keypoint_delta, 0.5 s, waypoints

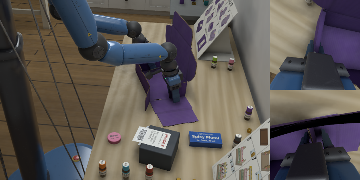R 184 833 1124, 21 98 5, 26 0 -97, 44. L 101 826 1355, 43 90 11, 25 0 -97, 13. Base. Camera 851, 1 58 81, 100 -2 0

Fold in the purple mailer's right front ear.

R507411497455504496457506487 L499508501502497513508497488 B500500500
